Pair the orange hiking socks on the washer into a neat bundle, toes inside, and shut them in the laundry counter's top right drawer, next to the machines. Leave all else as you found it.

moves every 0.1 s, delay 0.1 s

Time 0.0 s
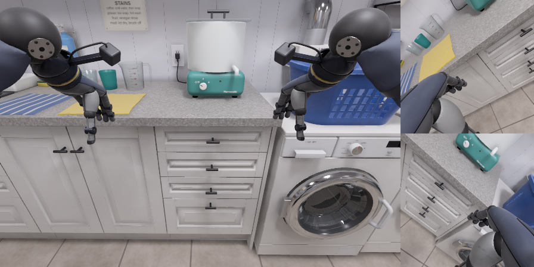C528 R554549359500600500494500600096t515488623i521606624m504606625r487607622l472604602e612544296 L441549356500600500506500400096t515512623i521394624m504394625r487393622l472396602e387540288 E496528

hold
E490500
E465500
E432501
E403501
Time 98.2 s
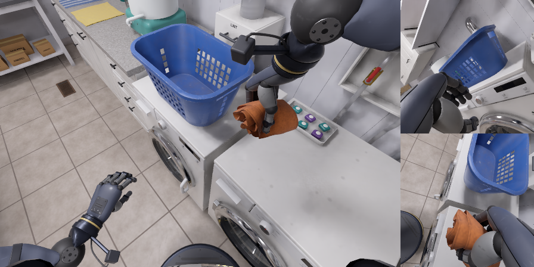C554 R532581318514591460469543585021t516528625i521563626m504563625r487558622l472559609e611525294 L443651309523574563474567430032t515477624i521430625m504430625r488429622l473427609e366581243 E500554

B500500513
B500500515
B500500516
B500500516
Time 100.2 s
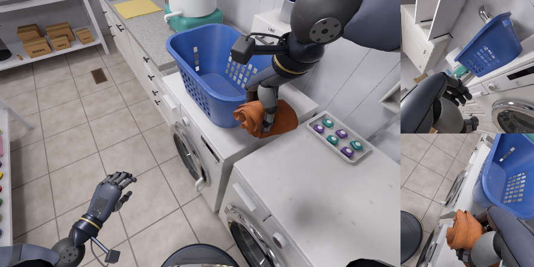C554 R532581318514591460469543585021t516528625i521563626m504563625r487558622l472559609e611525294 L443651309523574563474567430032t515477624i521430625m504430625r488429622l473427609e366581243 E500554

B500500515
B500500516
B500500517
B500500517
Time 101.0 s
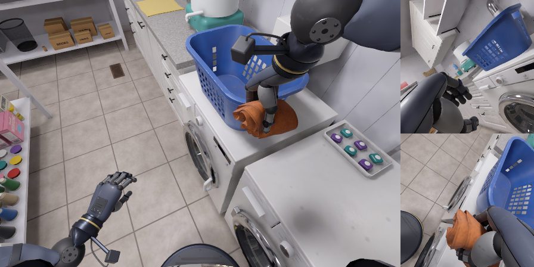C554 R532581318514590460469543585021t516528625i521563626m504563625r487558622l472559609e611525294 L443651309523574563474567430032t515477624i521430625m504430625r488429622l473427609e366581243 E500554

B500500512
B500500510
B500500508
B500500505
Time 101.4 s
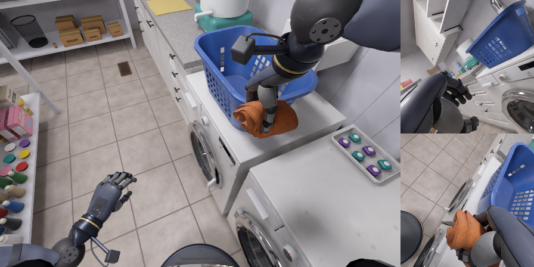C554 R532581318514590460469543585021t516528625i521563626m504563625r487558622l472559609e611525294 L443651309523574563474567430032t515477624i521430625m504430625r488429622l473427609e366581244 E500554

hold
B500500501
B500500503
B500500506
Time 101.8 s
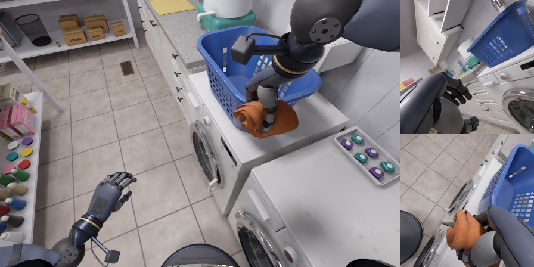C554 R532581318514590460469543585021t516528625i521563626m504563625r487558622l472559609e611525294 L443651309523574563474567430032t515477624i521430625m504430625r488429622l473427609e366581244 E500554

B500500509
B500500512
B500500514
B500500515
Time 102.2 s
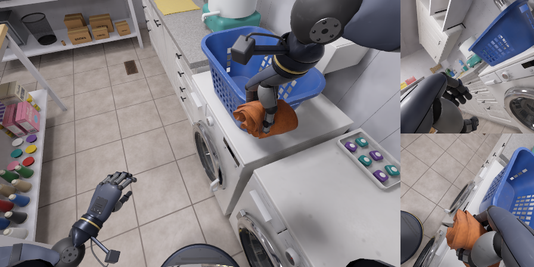C554 R532581318514591460469543585021t516528625i521563626m504563625r487558622l472559609e611525294 L443651309523574563474567430032t515477624i521430625m504430625r488429622l473427609e366581243 E500554

B500500516
B500500517
B500500517
B500500517
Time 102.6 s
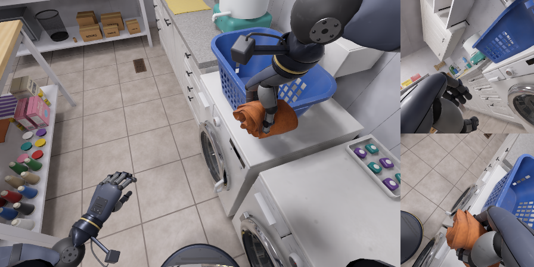C554 R532581318514590460469543585021t516528625i521563626m504563625r487558622l472559609e611525294 L443651309523574563474567430032t515477624i521430625m504430625r488429622l473427609e366581243 E500554

B500500516
B500500515
B500500513
B500500512
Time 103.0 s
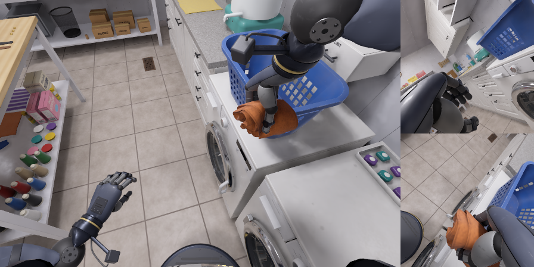C554 R532581318514590460469543585021t516528625i521563626m504563625r487558622l472559609e611525294 L443651309523574563474567430032t515477624i521430625m504430625r488429622l473427609e366581243 E500554

B500500510
B500500507
B500500504
hold
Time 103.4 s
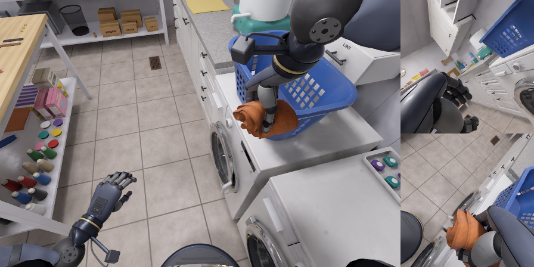C554 R532581318514590460469543585021t516528625i521563626m504563625r487558622l472559609e611525294 L443651309523574563474567430032t515477624i521430625m504430625r488429622l473427609e366581243 E500554

B500500502
B500500504
B500500507
B500500509
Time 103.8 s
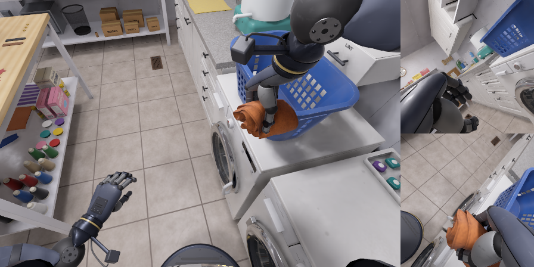C554 R532581318514591460469543585021t516528625i521563626m504563625r487558622l472559609e611525294 L443651309523574563474567430032t515477624i521430625m504430625r488429622l473427609e366581243 E500554

B500500511
B500500513
B500500515
B500500516
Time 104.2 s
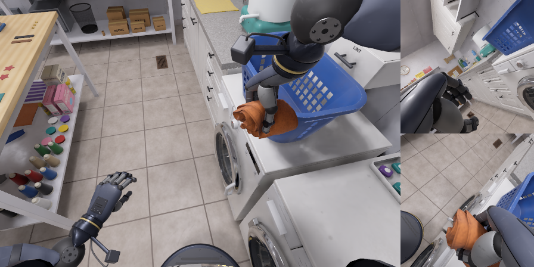C554 R532581318514591460469543585021t516528625i521563626m504563625r487558622l472559609e611525294 L443651309523574563474567430032t515477624i521430625m504430625r488429622l473427609e366581244 E500554

B500500517
B500500517
B500500517
B500500516
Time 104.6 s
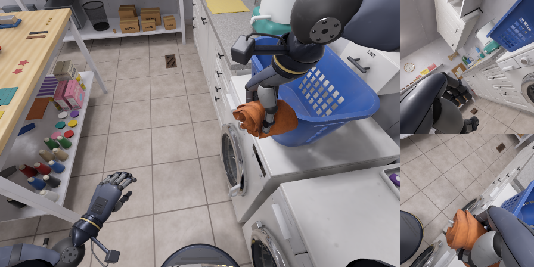C554 R532581318514590460469543585021t516528625i521563626m504563625r487558622l472559609e611525294 L443651309523574563474567430032t515477624i521430625m504430625r488429622l473427609e366581243 E500554

B500500516
B500500514
B500500512
B500500510
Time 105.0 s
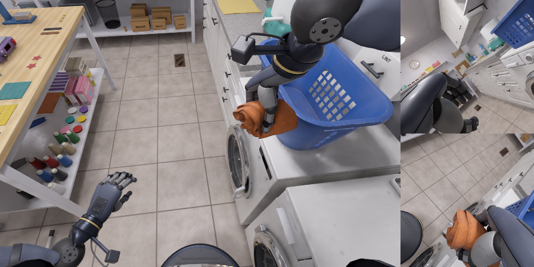C554 R532581318514590460469543585021t516528625i521563626m504563625r487558622l472559609e611525294 L443651309523574563474567430032t515477624i521430625m504430625r488429622l473427609e366581244 E500554

B500500508
B500500505
hold
B500500501
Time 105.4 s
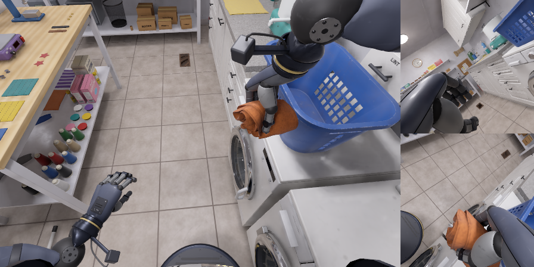C554 R532581318514590460469543585021t516528625i521563626m504563625r487558622l472559609e611525294 L443651309523574563474567430032t515477624i521430625m504430625r488429622l473427609e366581243 E500554

B500500503
B500500505
B500500508
B500500511
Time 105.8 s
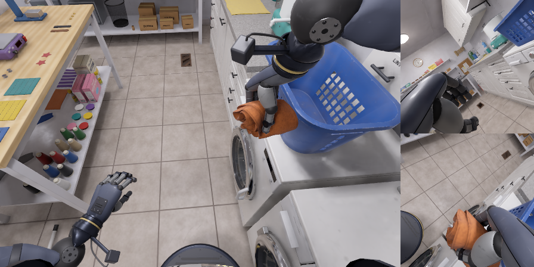C554 R532581318514591460469543585021t516528625i521563626m504563625r487558622l472559609e611525294 L443651309523574563474567430032t515477624i521430625m504430625r488429622l473427609e366581244 E500554

B500500513
B500500515
B500500517
B500500519
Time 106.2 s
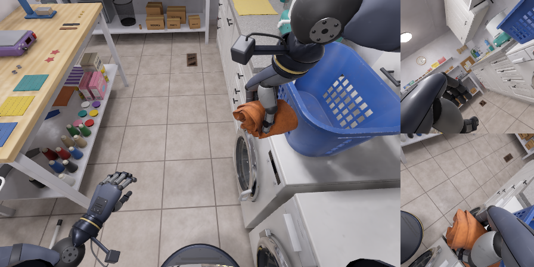C554 R532581318514591460469543585021t516528625i521563626m504563625r487558622l472559609e611525294 L443651309523574563474567430032t515477624i521430625m504430625r488429622l473427609e366581243 E500554

B500500521
R499500500 B500500523
B500500524
B500500525
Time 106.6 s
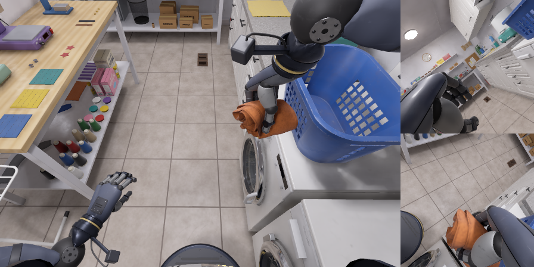C554 R532581318514590460469543585021t516528625i521563626m504563625r487558622l472559609e611525295 L443651309523574563474567430032t515477624i521430625m504430625r488429622l473427609e366581242 E500554

B500500527
L500499499 B500500528
B500500528
B500500528
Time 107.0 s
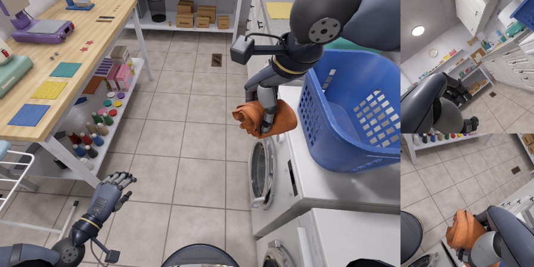C554 R532581318514590460469543585021t516528625i521563626m504563625r487558622l472559609e611525294 L443651309523574563474567430032t515477624i521430625m504430625r488429622l473427609e366581243 E500554

B500500529
L500500500 B500500529
B500500528
B500500528
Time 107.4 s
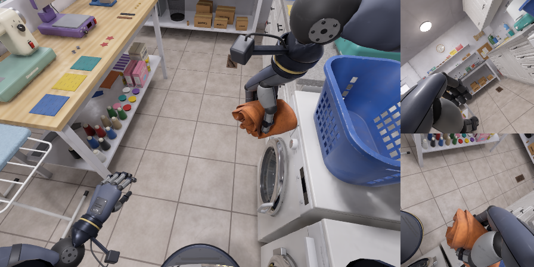C554 R532581318514590460469543585021t516528625i521563626m504563625r487558622l472559609e610525295 L443651309523574563474567430032t515477624i521430625m504430625r488429622l473427609e366581242 E500554

L500500500 B500500528
B500500527
B500500525
B500500524
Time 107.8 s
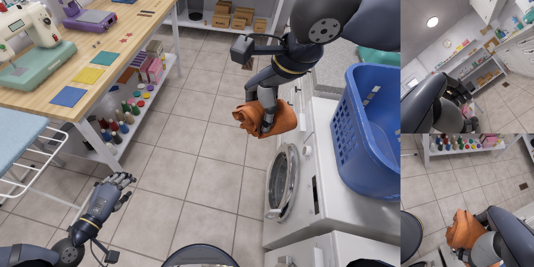C554 R532581318514590460469543585021t516528625i521563626m504563625r487558622l472559609e611525294 L443651309523574563474567430032t515477624i521430625m504430625r488429622l473427609e366581243 E500554

B500500523
B500500521
B500500519
B500500517
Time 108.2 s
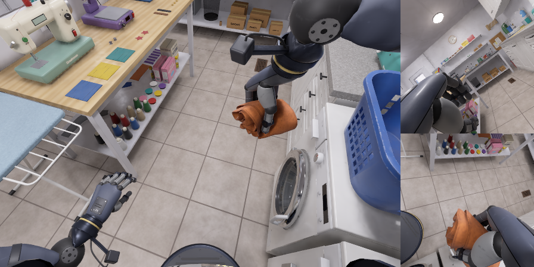C554 R532581318514590460469543585021t516528625i521563626m504563625r487558622l472559609e611525295 L443651309523574563474567430032t515477624i521430625m504430625r488429622l473427609e366581243 E500554

R501500500 B500500515
B500500513
B500500511
B500500508
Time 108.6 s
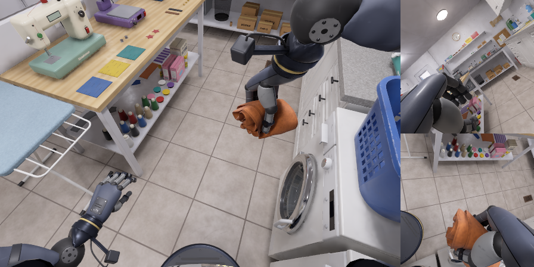C554 R532581318514590460469543585021t516528625i521563626m504563625r487558622l472559609e611525294 L443651309523574563474567430032t515477624i521430625m504430625r488429622l473427609e366581243 E500554

B500500505
B500500503
hold
B501500500
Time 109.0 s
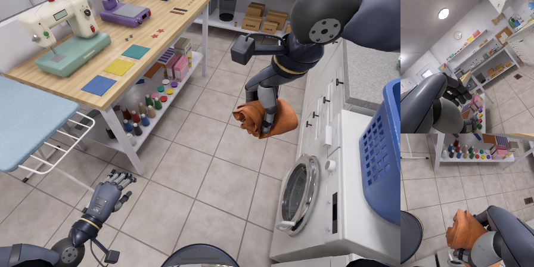C554 R532581318514590460469543585021t516528625i521563626m504563625r487558622l472559609e611525294 L443651309523574563474567430032t515477624i521430625m504430625r488429622l473427609e366581243 E500554

B503500500
B505500500
B506500499
B507500499
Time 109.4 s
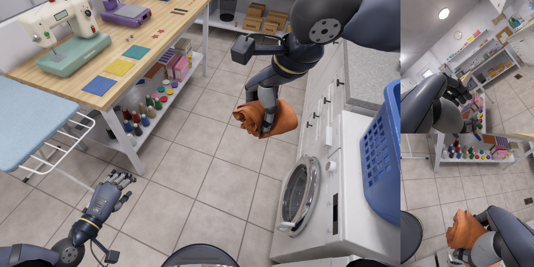C554 R532581318514591460469542585021t516528625i521563626m504563625r487558622l472559609e611525294 L443651309523574563474567430032t515477624i521430625m504430625r488429622l473427609e366581244 E500554

B508500500
B509500500
B510500500
B511500500
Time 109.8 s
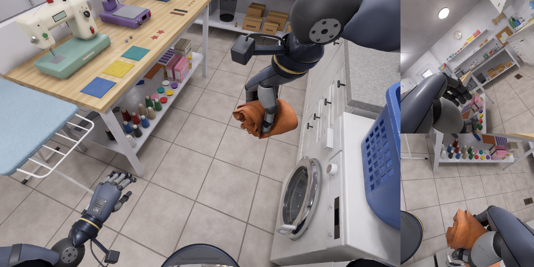C554 R532581318514591460469542585021t516528625i521563626m504563625r487558622l472559609e611525294 L443651309523574563474567430032t515477624i521430625m504430625r488429622l473427609e366581244 E500554

B511500500
B510500500
B510500500
R500499499 B509500500
